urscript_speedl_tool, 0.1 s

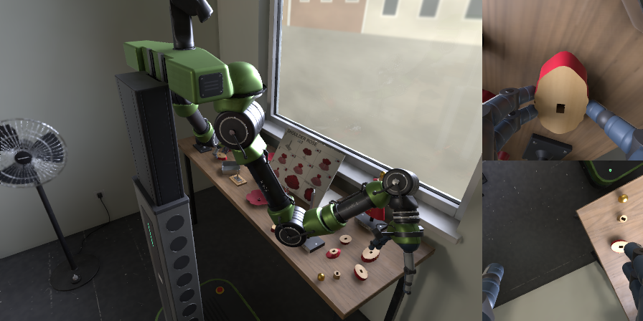R 400 655 562, -9 100 -2, -16 0 99, 126, tips 0 -75 146, 12 74 147, -12 74 147. L -153 902 1681, -18 93 30, -67 10 -73, 49, tips 0 32 145, 12 -34 146, -12 -33 146. Base. Camera 1737, -1 49 87, 100 2 0

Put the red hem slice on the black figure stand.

speedl(in_tool([0.000, 0.000, 0.000, 0.00, 0.00, 0.00]), a=5) # right
rq_move(0) # right
set_thumb([0.000, 0.000, 0.000]) # right
set_index([0.000, 0.000, 0.000]) # right
set_middle([0.000, 0.000, 0.000]) # right
speedl(in_tool([0.014, -0.023, -0.132, 0.50, 0.06, 0.48]), a=5) # left
rq_move(185) # left
set_thumb([0.000, 0.000, 0.000]) # left
set_index([0.000, 0.000, 0.000]) # left
set_middle([0.000, 0.000, 0.000]) # left
set_base([0.000, 0.000, 0.00])
